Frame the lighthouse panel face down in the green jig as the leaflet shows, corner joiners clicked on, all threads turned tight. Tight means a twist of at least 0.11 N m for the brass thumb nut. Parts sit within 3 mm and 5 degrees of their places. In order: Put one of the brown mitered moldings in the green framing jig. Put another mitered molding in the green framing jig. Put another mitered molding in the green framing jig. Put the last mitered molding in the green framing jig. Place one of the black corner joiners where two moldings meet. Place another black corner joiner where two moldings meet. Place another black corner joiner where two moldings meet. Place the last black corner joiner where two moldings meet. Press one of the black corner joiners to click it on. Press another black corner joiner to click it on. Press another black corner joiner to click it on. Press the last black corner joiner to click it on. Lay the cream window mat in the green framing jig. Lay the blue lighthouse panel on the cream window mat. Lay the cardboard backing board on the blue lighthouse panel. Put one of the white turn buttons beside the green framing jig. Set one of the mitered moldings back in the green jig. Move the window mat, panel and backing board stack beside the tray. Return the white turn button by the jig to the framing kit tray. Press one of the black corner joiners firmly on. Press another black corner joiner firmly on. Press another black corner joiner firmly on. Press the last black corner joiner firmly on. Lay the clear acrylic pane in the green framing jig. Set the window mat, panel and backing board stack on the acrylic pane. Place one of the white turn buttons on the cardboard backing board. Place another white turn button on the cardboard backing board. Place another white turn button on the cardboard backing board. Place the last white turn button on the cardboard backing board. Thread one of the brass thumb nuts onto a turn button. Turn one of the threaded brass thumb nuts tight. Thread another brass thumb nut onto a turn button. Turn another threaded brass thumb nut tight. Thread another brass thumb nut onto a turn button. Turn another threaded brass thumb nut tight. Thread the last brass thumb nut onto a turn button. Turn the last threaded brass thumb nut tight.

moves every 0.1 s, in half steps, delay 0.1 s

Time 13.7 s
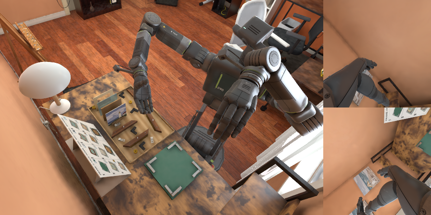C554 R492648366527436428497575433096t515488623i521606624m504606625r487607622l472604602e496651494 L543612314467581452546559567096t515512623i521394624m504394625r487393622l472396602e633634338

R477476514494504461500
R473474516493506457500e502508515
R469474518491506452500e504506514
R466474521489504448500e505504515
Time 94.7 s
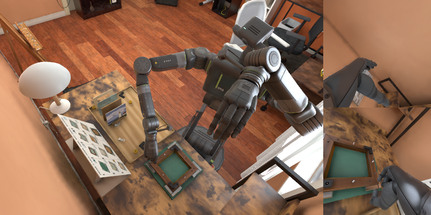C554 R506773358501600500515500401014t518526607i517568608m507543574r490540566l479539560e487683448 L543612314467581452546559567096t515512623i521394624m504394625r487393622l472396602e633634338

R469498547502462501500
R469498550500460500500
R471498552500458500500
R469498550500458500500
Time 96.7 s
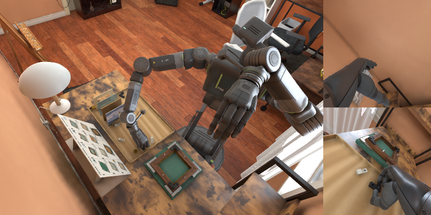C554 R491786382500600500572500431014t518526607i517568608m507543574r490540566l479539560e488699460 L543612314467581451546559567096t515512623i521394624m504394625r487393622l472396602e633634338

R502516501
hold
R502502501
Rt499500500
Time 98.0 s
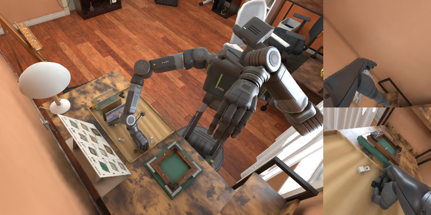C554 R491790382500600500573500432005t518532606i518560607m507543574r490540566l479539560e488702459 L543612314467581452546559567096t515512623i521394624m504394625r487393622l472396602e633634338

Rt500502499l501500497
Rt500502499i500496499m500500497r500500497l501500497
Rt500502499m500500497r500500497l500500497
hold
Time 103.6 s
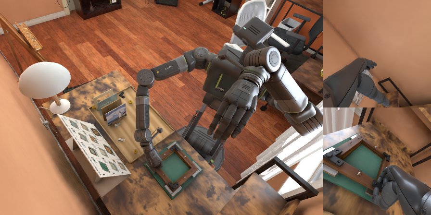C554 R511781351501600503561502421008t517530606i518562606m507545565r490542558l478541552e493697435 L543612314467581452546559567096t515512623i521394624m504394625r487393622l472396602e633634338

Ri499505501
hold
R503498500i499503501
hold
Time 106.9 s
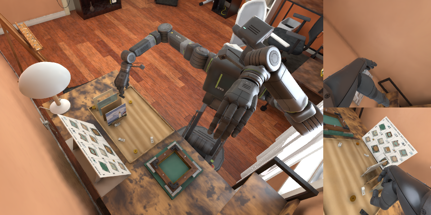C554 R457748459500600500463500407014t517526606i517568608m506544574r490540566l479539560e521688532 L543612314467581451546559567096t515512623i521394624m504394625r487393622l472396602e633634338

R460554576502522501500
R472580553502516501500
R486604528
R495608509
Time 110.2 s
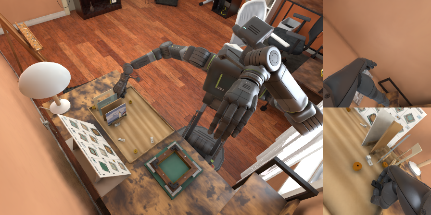C554 R449790476500600500447500415008t517530606i518564607m506544574r490540566l479539560e526716526 L543612314467581451546559567096t515512623i521394624m504394625r487393622l472396602e633634338

Ri500496500
Rt500502500i500496500
Rt500503500i500496500
Rt500500499i500499500
Rt501502499i501498499m500500498r500500498l500500498
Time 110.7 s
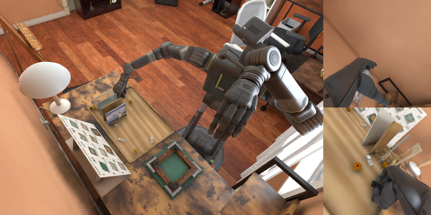C554 R449790476500600500447500415005t517532606i518560608m506544574r490540566l479539560e526716526 L543612314467581451546559567096t515512623i521394624m504394625r487393622l472396602e633634338

Rt501503498m500500497r500500497l501500497
R501500498i500496499m500500497r500500497
Rt500503499i500496499m500500497r500500497l501501497
Rm500500497r500500497
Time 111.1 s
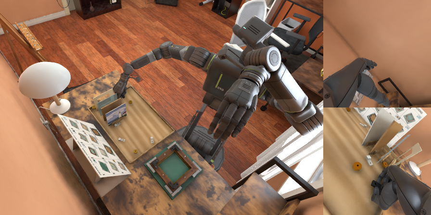C554 R449790476500600500447500415004t518533606i518560607m507544571r490540563l479539557e526716526 L543612314467581451546559567096t515512623i521394624m504394625r487393622l472396602e633634338

Rm500500497r500500497l500500498
Rm500500497r500501497l500500498
hold
R501480498m500500497l500501499
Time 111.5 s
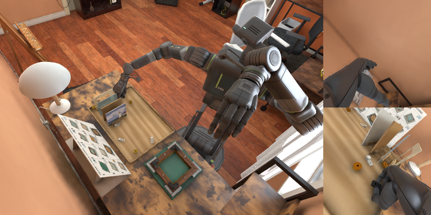C554 R449790476500600500447500415004t518533606i518560607m507544567r490541559l479540553e526716526 L543612314467581451546559567096t515512623i521394624m504394625r487393622l472396602e633634338

R501452498
R500426497m500501498r500501499l500501499
R501420498
R504420495500498500500
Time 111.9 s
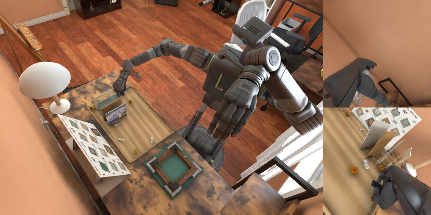C554 R449778476500600500447500415004t518533606i518560608m507545564r490542558l478541552e527710529 L543612314467581451546559567096t515512623i521394624m504394625r487393622l472396602e633634338

R507422492501496498500
R517426480501490498500e502480510
R528432468500480500500e503490505
R542452455500472500500
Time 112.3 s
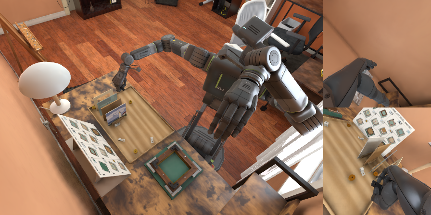C554 R452764473500600500454500411005t518533606i518560608m507545564r490542558l478541552e528706532 L543612314467581451546559567096t515512623i521394624m504394625r487393622l472396602e633634338

R553474443500464500500
R559490435500460500500
R558496434500460500500e484498491
R559498435501460498500e481500489
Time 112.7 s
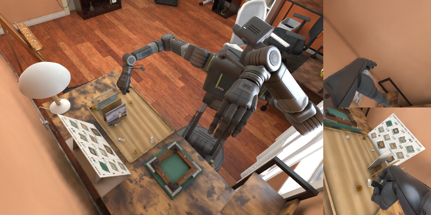C554 R462761461500600500478500403005t518533606i518560608m507545564r490542558l478541552e526704531 L543612314467581451546559567096t515512623i521394624m504394625r487393622l472396602e633634338

R559496432500460500500
R559498435498460499500
R559498435498460499500
R559498435500460500500
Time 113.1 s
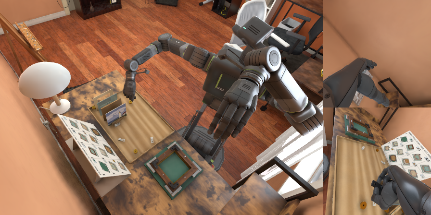C554 R473761450500600500502500400005t518533606i518560608m507545564r490542558l478541552e522703529 L543612314467581451546559567096t515512623i521394624m504394625r487393622l472396602e633634338

R558496437500460500500
R558496437500460500500e445450468
R559498435500460500500e438432462
R559500435500460500500e436430452
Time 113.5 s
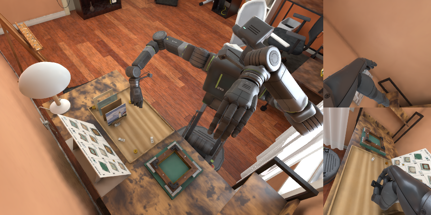C554 R484760437499600501530501405005t518533606i518560608m507545564r490542558l478541552e513697524 L543612314467581451546559567096t515512623i521394624m504394625r487393622l472396602e633634338

R559498435498460499500e436438439
R559496435498460499500
R561498436500460500500
R561498436500460500500e450464417
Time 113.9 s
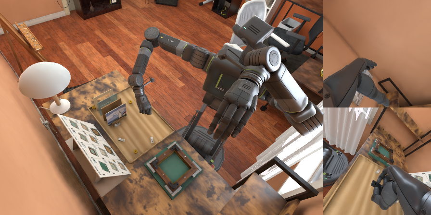C554 R496760424500600500555500417005t518533606i518560608m507545564r490542558l478541552e500684512 L543612314467581451546559567096t515512623i521394624m504394625r487393622l472396602e633634338

R560498438500462500500e458480418 Le497502503
R542498455498472499500t499502499i501495497r500501499e476496442
R523498477
hold
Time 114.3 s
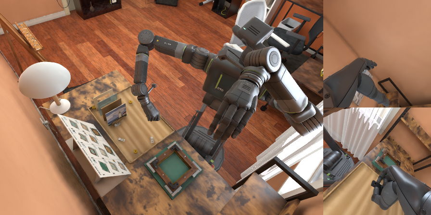C554 R505761413500600500573500432004t518533606i518560608m507545564r490542557l478541552e492679497 L543612314467581452546559567096t515512623i521394624m504394625r487393622l472396602e633634339

R502496501
hold
hold
R524498476500484500500
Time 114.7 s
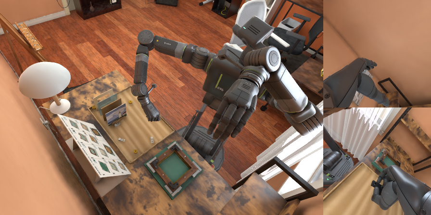C554 R505760413500600500573500432004t517533606i518560608m507545564r490543557l478541552e491679496 L543612314467581451546559567096t515512623i521394624m504394625r487393622l472396602e633634338

R548498451500468500500e477500429
R562498435500460500500e472502404
R562498435500460500500e478502401
R559498435499460502500e483500398
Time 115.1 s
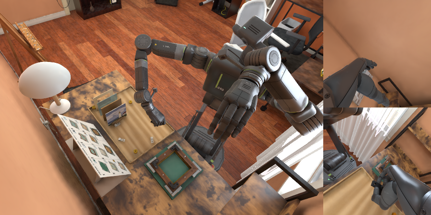C554 R515761402500600500587500451004t517533606i518560608m507545564r490543557l478541552e486679480 L543612314467581451546559567096t515512623i521394624m504394625r487393622l472396602e633634338

R560496438499460502500e490498393
R561496439500460500500
R560496438500460500500
R561498436500460500500
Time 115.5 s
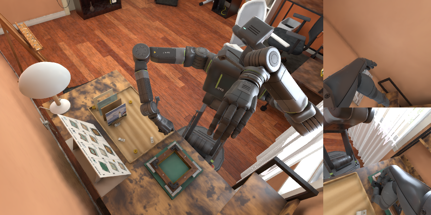C554 R527760389500600500597500477004t517533606i518560608m507545564r490543557l478541552e485679458 L543612314467581452546559567096t515512623i521394624m504394625r487393622l472396602e633634338

R561498436499460502500e518506391
R560498438499462502500e525506395
R560498438500460500500e533508396
R560496438498460499500e541512395
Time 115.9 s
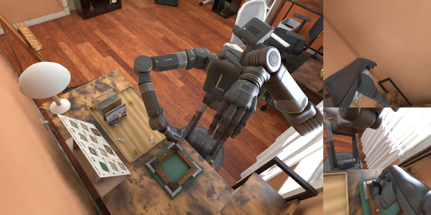C554 R538760376500600500600500505004t517533606i518560608m507545564r490543557l478541552e490681437 L543612314467581451546559567096t515512623i521394624m504394625r487393622l472396602e633634339

R562498438500460500500
R562498438499460502500
R560498438499460502500
R560498438499460502500e570514407
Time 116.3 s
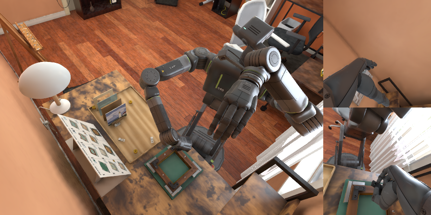C554 R550760363500600500595500533004t517533606i518560608m507545564r490543557l478541552e500684417 L543612314467581452546559567096t515512623i521394624m504394625r487393622l472396602e633634338

R560498438500460500500e580512408
R560500438500460500500e588514415
R557506441499462502500e594522420
R549534450499468502500e593536436
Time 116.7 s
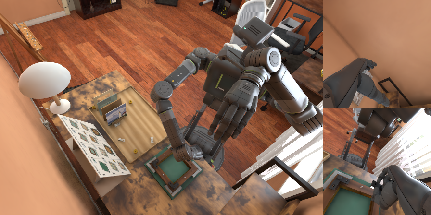C554 R562761350500600500582500557004t517533606i518560608m507545564r490543557l478541552e517687400 L543612314467581452546559567096t515512623i521394624m504394625r487393622l472396602e633634339

R537566463499476502500e587560452
R520584480500486500500e567578478
R508576494e544576496
R499548502
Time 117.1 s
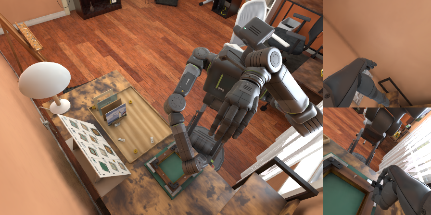C554 R567773345500600501575499566004t517533606i518560608m507545564r490543557l478541552e530697394 L544612313467581452546559567096t515512623i521394624m504394625r487393622l472396602e633634338

hold
R497500503
hold
hold
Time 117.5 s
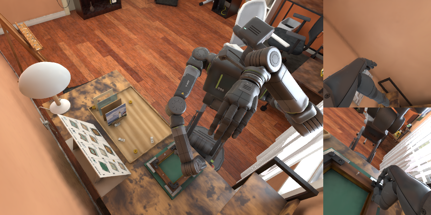C554 R567778345500600500575500566004t517533606i518560608m507545564r490543557l478541552e532702394 L543612314467581452546559567096t515512623i521394624m504394625r487393622l472396602e633634339

hold
hold
R499498504
hold
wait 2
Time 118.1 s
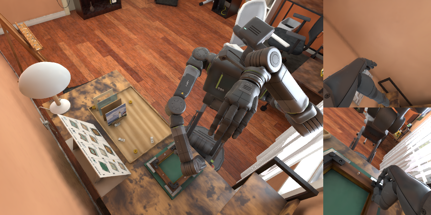C554 R566778346500600500575500566004t517533606i518560608m507545564r490543557l478541552e531702395 L543612314467581452546559567096t515512623i521394624m504394625r487393622l472396602e633634338

R503502503500502500500
R503506503500504500500
R500508503e503520505
R499508502500502500500
hold
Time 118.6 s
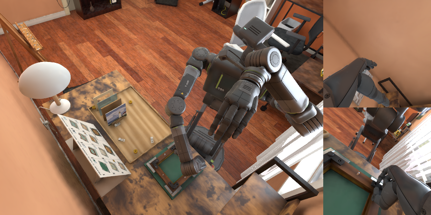C554 R566779346500600500576500565004t517533606i518560608m507545564r490543557l478541552e532705395 L543612314467581452546559567096t515512623i521394624m504394625r487393622l472396602e633634338

hold
hold
R500498503t500501500i501497499
Rt500501500i500499500
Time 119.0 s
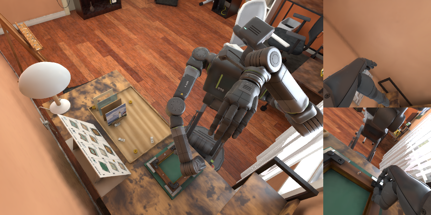C554 R566780346500600500576500565005t517533606i518560608m507545564r490543557l478541552e532705395 L543612314467581452546559567096t515512623i521394624m504394625r487393622l472396602e633634338

Rt500499500i500501500
Rt500498500i500502500
Rt500497500i500503500
Rt500497500
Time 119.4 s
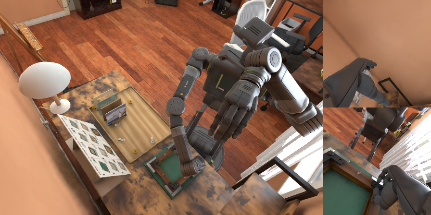C554 R566780346500600500576500565008t517530607i518562608m507545564r490543557l478541552e532705395 L543612314467581452546559567096t515512623i521394624m504394625r487393622l472396602e633634338

Rt500497500i499504500m500499502r500499502l500500502
Rm500499505r500498503
Rm500500506r500497504l501497503
Ri500501500m500500506r500499506l501498503
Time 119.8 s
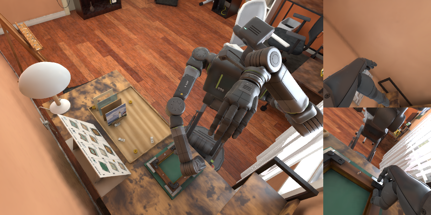C554 R566780346500600500576500565012t517527607i517566608m507544569r490540560l478540554e532705395 L543612314467581452546559567096t515512623i521394624m504394625r487393622l472396602e633634338

Rm500500505l501499503
Rl500500502
Rr500500502l500500502
Rl500500502
hold
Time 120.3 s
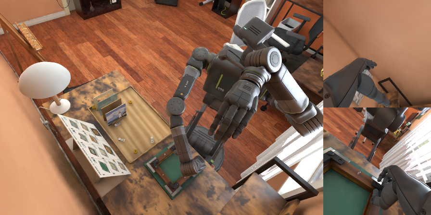C554 R566780346500600500576500565013t517527607i517566608m507544574r490540566l479539559e532705395 L543612314467581452546559567096t515512623i521394624m504394625r487393622l472396602e633634338

R500494503
R500476503
R500458503e485494505
R502448501e482492505
R500454503e486488504
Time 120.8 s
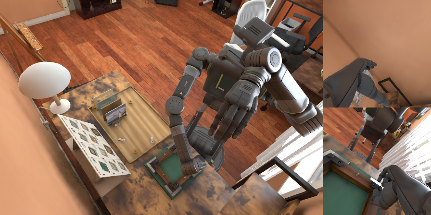C554 R567776346500600500576500565013t517527607i517566608m507544574r490540566l479539559e530704396 L543612314467581452546559567096t515512623i521394624m504394625r487393622l472396602e633634338

R499470502
R499486502
hold
hold
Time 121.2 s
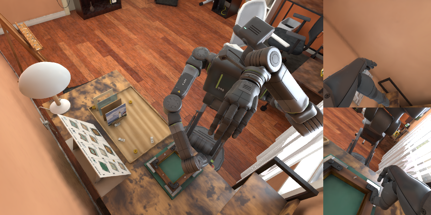C554 R566770346500600500576500565013t517527607i517566608m507544574r490540566l479539559e528702397 L543612314467581452546559567096t515512623i521394624m504394625r487393622l472396602e633634338

hold
Rt500499501i500501502m500500501
Rt501494509i499509511m499501512
Rt502482516i500524517m498510532
Rt501469515i503533512m499538546
Rt499470507i506526504m501558536
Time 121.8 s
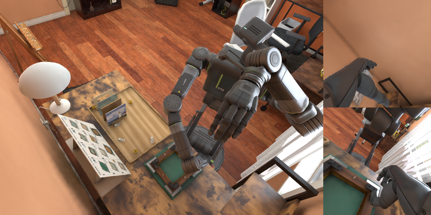C554 R566770346500600500576500565038t519514620i517586624m505549599r490540566l479539559e528702396 L543612314467581452546559567096t515512623i521394624m504394625r487393622l472396602e633634338

Rt498481500i506513499m502543516
Rt497492498i504504499m501525501
Rt497496499m500510499
hold
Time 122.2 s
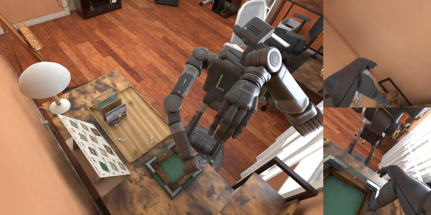C554 R566770346500600500576500565096t517490623i523605624m506600626r490540566l479539559e528702396 L543612314467581452546559567096t515512623i521394624m504394625r487393622l472396602e633634338

hold
R500490500500510500500t500508501i500493501m500496500
R500484500500522500500t500512501i500488501m500490500
R500486500498532499500t500512501i500485501m500488500
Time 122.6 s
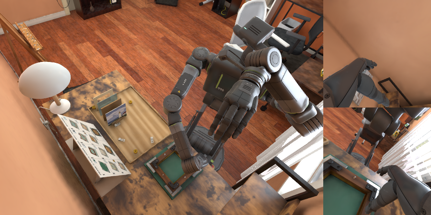C554 R567770345500600500578500563096t515490624i524603625m506605625r490540566l479539559e527702397 L543612314467581452546559567096t515512623i521394624m504394625r487393622l472396602e633634338

R501492498498538499500t500512500i500487500m500488500
R500496497501540498500t500513500i500488500m500488500
R501498496501540498500t500512500i500488500m500488500e470500522
R501498498500542500500t500512500i500488500m500488500
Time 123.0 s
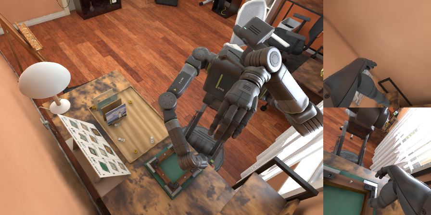C554 R567768344500600500592499539061t515509624i524583625m506587625r490540566l479539559e520703402 L543612314467581452546559567096t515512623i521394624m504394625r487393622l472396602e633634338

R501498498500540500500t500511500i500488500m500488500
R500496497498540499500t500510500i500495500m500489500
R501498496498540499500t500502500i500496500m500495500
R501498496500540500500t500502500m500496500
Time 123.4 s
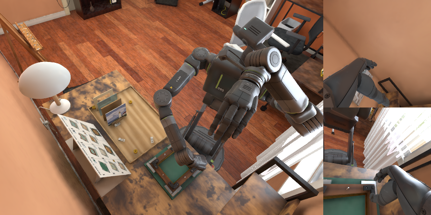C554 R567768344501600500599499512034t515522624i524571625m506572625r490540566l479539559e514703407 L543612314467581452546559567096t515512623i521394624m504394625r487393622l472396602e633634339

R503498497500540500500m500499500
R501498498500540500500t500506499i500497499m500497499r500500498l500500499e475492523
R501498498498542499500t500501500i500500499m501500500r499500500l500500501
R500498497498540499500t500503500i500499500m500498500r499500500l501500500
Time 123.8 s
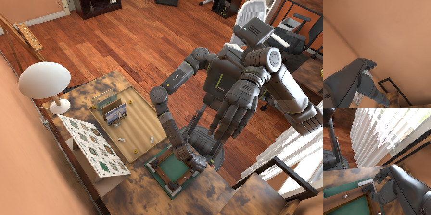C554 R567768343500600500599500483029t515525624i524568625m506569625r490540565l479539559e509702411 L543612314467581452546559567096t515512623i521394624m504394625r487393622l472396602e633634339

R501498498500540500500t500499501i500502501m500500501r500500501l500500501
R503496497500540500500
R503498497500540500500t500499500m500501500e486476507
R503498497500540500500
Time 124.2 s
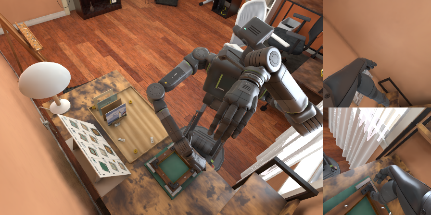C554 R567768342500600500592500460030t515524625i524569626m506569626r490540566l478539560e506701414 L543612314467581452546559567096t515512623i521394624m504394625r487393622l472396602e633634339

R501496496500540500500
R503498497500540500500
R503498497500540500500
R503498497500542500500
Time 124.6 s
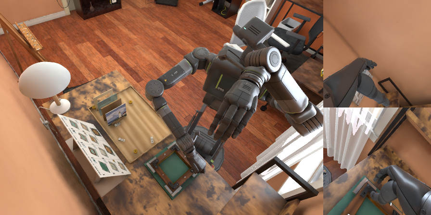C554 R567768341500600500575500433030t515524624i524569626m506569625r490540566l478539560e504694414 L543612314467581452546559567096t515512623i521394624m504394625r487393622l472396602e633634338

R503498497500542500500
R503498497500542500500
R501498498500540500500
R501498496500540500500
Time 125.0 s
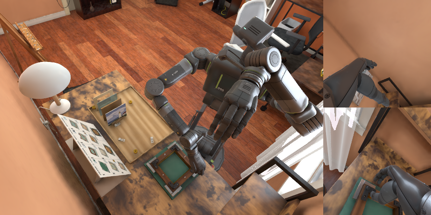C554 R567768340500600500556500417030t515524624i524569626m506569625r490540566l478539560e504694414 L543612314467581452546559567096t515512623i521394624m504394625r487393622l472396602e633634338

R501498496500540500500
R503498497500542500500
R503498497500542500500
R503498497500540500500
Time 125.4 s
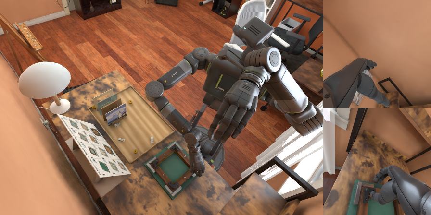C554 R567768339500600500527500404030t515524624i524569626m506570625r490540566l478539560e505701415 L543612314467581452546559567096t515512623i521394624m504394625r487393622l472396602e633634338

R501498496500540500500
R503498497500540500500
R503498497500540500500e520516486
R503498497500536500500
